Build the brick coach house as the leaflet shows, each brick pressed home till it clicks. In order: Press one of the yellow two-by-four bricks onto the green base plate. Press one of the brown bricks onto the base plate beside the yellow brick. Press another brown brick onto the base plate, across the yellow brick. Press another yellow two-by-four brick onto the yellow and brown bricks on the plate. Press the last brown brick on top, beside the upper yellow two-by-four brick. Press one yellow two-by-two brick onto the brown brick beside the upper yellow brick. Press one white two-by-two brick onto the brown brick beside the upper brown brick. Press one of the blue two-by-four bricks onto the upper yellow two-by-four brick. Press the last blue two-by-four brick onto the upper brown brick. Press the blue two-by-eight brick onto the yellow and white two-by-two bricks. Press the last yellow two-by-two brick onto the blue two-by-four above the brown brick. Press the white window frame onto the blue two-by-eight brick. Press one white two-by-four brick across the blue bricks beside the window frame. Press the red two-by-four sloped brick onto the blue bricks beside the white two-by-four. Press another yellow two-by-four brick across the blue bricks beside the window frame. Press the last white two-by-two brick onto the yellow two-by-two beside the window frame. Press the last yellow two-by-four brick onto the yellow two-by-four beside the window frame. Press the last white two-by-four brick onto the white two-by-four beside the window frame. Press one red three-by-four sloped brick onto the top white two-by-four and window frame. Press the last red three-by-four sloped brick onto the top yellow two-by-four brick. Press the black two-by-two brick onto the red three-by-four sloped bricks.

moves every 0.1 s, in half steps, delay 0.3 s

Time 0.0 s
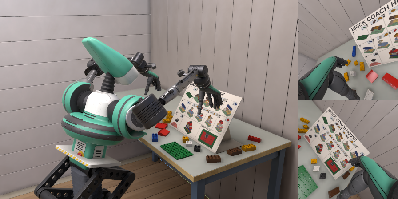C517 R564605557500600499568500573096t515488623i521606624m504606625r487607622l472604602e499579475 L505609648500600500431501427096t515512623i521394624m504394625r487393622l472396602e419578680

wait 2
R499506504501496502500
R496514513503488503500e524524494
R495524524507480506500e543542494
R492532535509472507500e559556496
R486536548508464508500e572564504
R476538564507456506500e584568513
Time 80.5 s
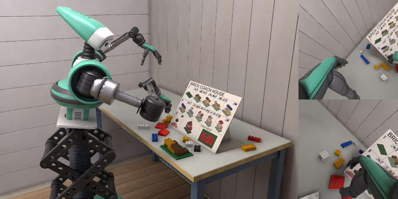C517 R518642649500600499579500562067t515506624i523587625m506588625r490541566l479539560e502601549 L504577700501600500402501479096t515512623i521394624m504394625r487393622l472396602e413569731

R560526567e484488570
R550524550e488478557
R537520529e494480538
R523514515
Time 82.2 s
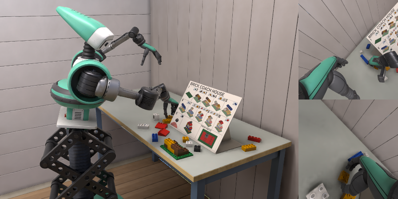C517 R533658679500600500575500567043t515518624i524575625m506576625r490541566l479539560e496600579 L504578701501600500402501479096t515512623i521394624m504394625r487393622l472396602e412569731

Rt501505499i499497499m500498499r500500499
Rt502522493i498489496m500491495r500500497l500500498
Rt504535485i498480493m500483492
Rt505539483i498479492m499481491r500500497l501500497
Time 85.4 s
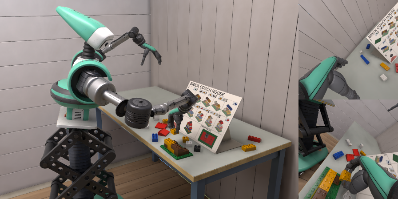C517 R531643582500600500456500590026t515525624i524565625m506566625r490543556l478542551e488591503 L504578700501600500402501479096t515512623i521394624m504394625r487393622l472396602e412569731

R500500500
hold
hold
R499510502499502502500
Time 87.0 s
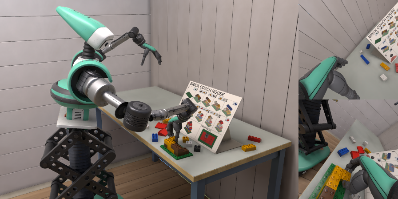C517 R530652581499600499457501590025t515525624i524565625m506566625r490543556l478542551e487594503 L504578700501600500402501479096t515512623i521394624m504394625r487393622l472396602e412569731

hold
hold
R500500500
R500498500
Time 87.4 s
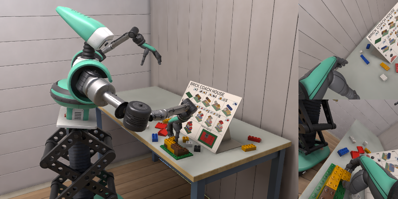C517 R530652581499600499457501590025t515525624i524565625m506566625r490543556l478542551e487594503 L503578700501600500402501479096t515512623i521394624m504394625r487393622l472396602e412569731

R500496500
hold
hold
hold
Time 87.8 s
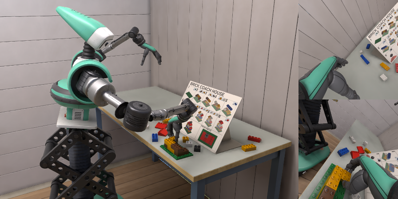C517 R530652581499600499457501590025t515525624i524565625m506566625r490543556l478542551e487594503 L504578700501600500402501479096t515512623i521394624m504394625r487393622l472396602e412569731

R500500500
R500504500
R499508502
R498512501
R498514499
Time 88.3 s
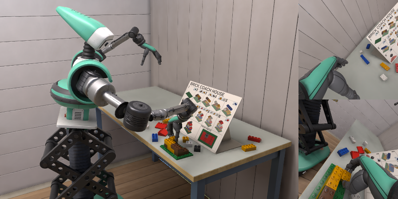C517 R530652581499600499457501590025t515525624i524565625m506566625r490543556l478542551e487594503 L504578700501600500402501479096t515512623i521394624m504394625r487393622l472396602e412569731

R498518499
R498522499t505534487
R499528498
R499530498t505536486i497483494
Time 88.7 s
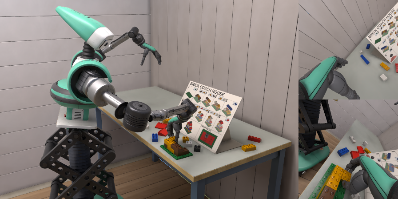C517 R530652581499600499457500590025t515525624i524565625m506565624r490543556l478542551e487594503 L503578700501600500402501479096t515512623i521394624m504394625r487393622l472396602e412569731

R499528498m500485494
R499524498
Ri498482494
hold
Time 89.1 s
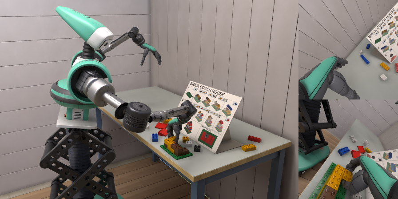C517 R530654582499600499457500590025t515524624i523564625m506565624r490543556l478542551e487595504 L503578700501600500402501479096t515512623i521394624m504394625r487393622l472396602e412569731

hold
R501506498
R501498498
R500496500
R498498501501498498500
R497498503t503535487i498482494m499486495
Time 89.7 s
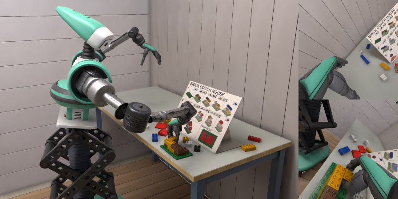C517 R530655582499600499457500590025t515524624i523565625m506565624r490543556l478542551e487595504 L503578701501600500402501479096t515512623i521394624m504394625r487393622l472396602e412569731

R498500501
R500502500
R500506500t503532488i498483494
Rt503531489
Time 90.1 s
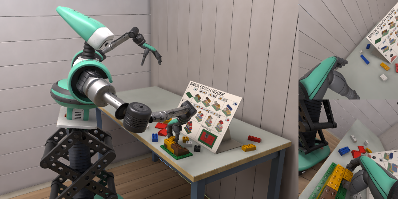C517 R530655582500600499456500590025t516525624i523565625m506565625r490543556l478542551e487595504 L504578700501600500402501479096t515512623i521394624m504394625r487393622l472396602e412569731

R500504500t503530489m500486494
Ri498484494
Ri498484495
hold
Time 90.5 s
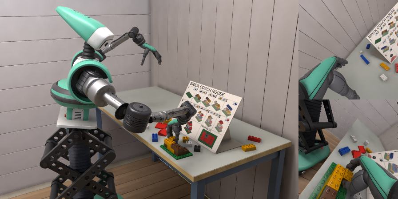C517 R530655582500600499456500590026t515525624i524565625m506566625r490543556l478542551e487595504 L503578700501600500402501479096t515512623i521394624m504394625r487393622l472396602e412569731

hold
R500506500
R500510500
R500514500
R500518500
R500520500
R499522498t503530490m498488496
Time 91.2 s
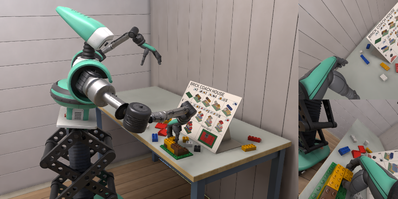C517 R530656582500600499456500590025t515525624i524565625m507566625r490543556l478542551e487596504 L503578700501600500402501479096t515512623i521394624m504394625r487393622l472396602e412569731

R499526498
R499528498t503532489m499488496
R501522498e503500503
Rm500486495
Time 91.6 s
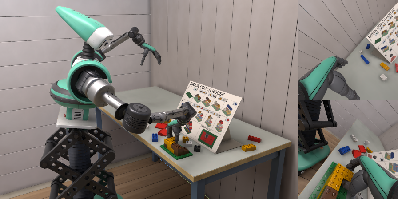C517 R530657582500600500456500590025t515524624i524564625m507565624r490543556l478542551e487596504 L503577700501600500402501479096t515512623i521394624m504394625r487393622l472396602e412569731

hold
hold
R499510498t501517496i499492498m499493498
R499500498t499500500i499500500m499500500
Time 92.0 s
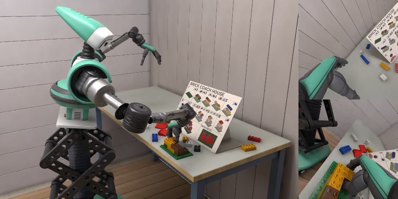C517 R530658582500600500456500590025t515524624i524564625m506565625r490543556l478542551e487596504 L503578700501600500402501479096t515512623i521394624m504394625r487393622l472396602e412569731

R499498498t500499500i500501500m500501500
R501494498t500499500i500502500m501502500
R501474498t500499500i500502500m501502500
R500446500t500498500i500502500m500502500
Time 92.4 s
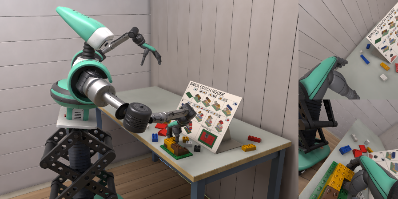C517 R530658582500600499456500590028t515522624i524565626m506566625r490543556l478542551e487596504 L503578701501600500402501479096t515512623i521394624m504394625r487393622l472396602e412569731

R500420500t500494500i500509500m500508500r500500503l500499503
R499404502i500509500m500508500r500499503
R499394510499504502500t500496500r500498507l501498506
R498398522499506502500t500499500m500503500r500499504e512466501
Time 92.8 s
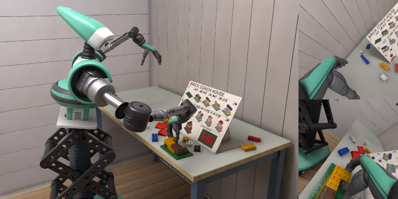C517 R530651582500600499456501590033t515521624i524568626m507569625r490543556l478542551e487594503 L504578700501600500402501479096t515512623i521394624m504394625r487393622l472396602e413569731

R494424542500512500500l500500503
R492454556500514500500r500500502l500500502
R490476551l500500502
R491482533t500501500r500500502l501499502
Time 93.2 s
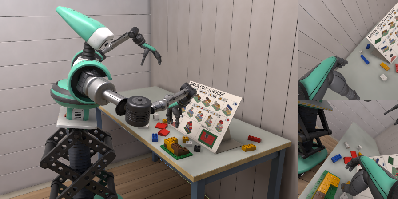C517 R530631585500600499459501591045t515516624i524577626m507576625r490541562l479539557e488588502 L504578700501600500402501479096t515512623i521394624m504394625r487393622l472396602e412569731

R494490515r500500502
hold
hold
Rr500499501
